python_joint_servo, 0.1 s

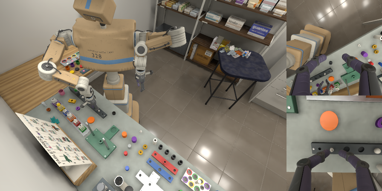R joints 86 8 -115 97 -65 -6 -51, 323 -114 83, -3 1 -100, -65 -76 1, 20, tips 0 -19 146, 0 18 146. L joints 129 38 -113 136 -70 22 27, 286 246 301, 1 0 -100, 93 36 1, 37, tips 0 27 146, 0 -27 147. Torso joints 615. Base. Camera 944 227 1081, -60 4 -80, 2 100 4
right.servo_j([1.503, 0.143, -2.007, 1.695, -1.126, -0.100, -0.891])
right.gripper.move(0.020)
right.move_thumb(0.000, -0.019, 0.146)
right.move_index(0.000, 0.018, 0.146)
left.servo_j([2.257, 0.655, -1.971, 2.367, -1.219, 0.389, 0.473])
left.gripper.move(0.037)
left.move_thumb(0.000, 0.027, 0.146)
left.move_index(0.000, -0.027, 0.147)
torso.move(0.615)
base.move(0.000, 0.000, 0.000)

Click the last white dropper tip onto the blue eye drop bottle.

right.servo_j([1.433, 0.061, -2.037, 1.648, -1.110, -0.181, -0.850])
base.move(0.000, 0.000, 0.001)
